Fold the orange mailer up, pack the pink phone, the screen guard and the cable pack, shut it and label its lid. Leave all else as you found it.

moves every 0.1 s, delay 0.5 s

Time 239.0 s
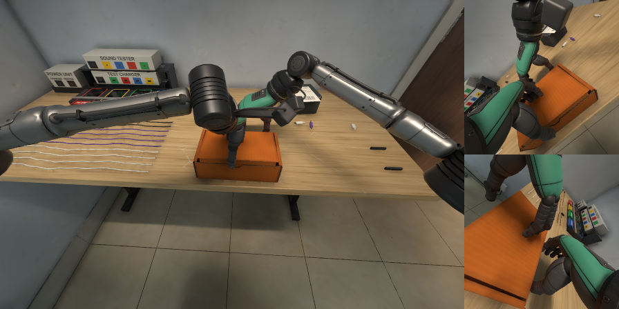C545 R513582362502599514401500512069t515505624i522588626m504589625r487589622l472591609e585546288 L502577332500600501479501402076t515498625i521408626m504405625r487408622l472407608e412535289 E500531

Ri500501501
Rt500498500i500504501m500501500r500498500 Lm501508501
Rt500493500i501506501m501506500r500484496l501493502 Lm501508500
Rt500487500i502512500m501512501r501459479l505467498
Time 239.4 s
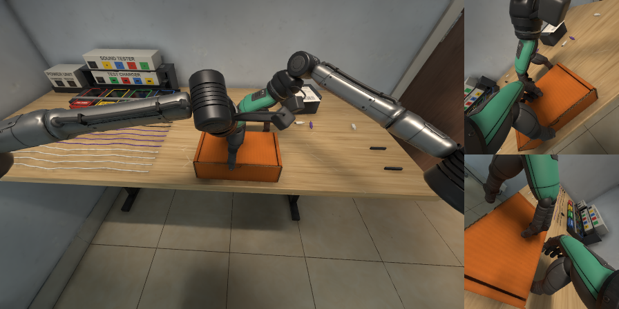C545 R513582362502599514401500512068t515505624i521587625m504589625r487589622l472591609e585546288 L502578332500600502479502402076t515498625i521408626m504405625r487408622l472407608e412536289 E500531

Rt500485499i502512499m502515500r502454455l507449477 Lm500508500
Rm502512499r503470451l505458456 L500503498
Ri501505499m501507499r502490469l502482454
Ri502505499l500499474
Ri502505499r500500498l500501493
Rr500500496l500501497 Lm500504501
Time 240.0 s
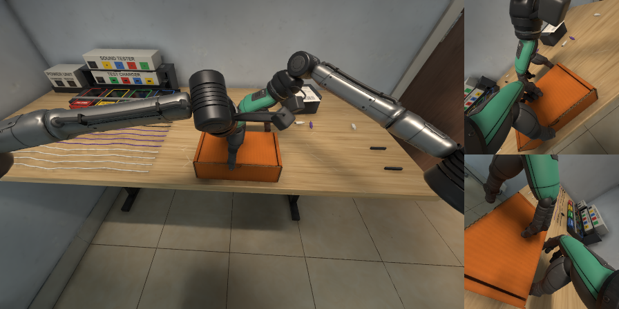C545 R513582362502599514401500512087t515495625i522597626m505597626r487560610l475569611e585546288 L502578332500600502479502402075t515498625i521408626m504408625r487408622l472407608e412536289 E500531

hold
Rt500503501i501499500m500499500 Lt500502500m500505501
R504484501t500510501i500490501m500493500 L497491504t500496500i500506500m500508500r500505499l500506501
R511461503t500516501i500485501m500488500e503480502 L492473512t500491500i500511500m500512500r500510500l500511501
